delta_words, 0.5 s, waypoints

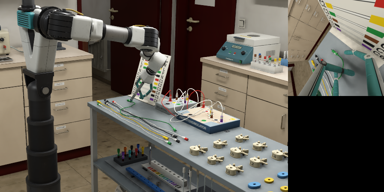R -43 716 2424, -43 79 44, 54 62 -57, 75, tips 0 53 154, 34 20 200, -34 20 200. Base. Camera 763, 0 28 96, 100 -2 0

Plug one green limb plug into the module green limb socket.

R right 0 close 23i483490500m518490500 B500500500
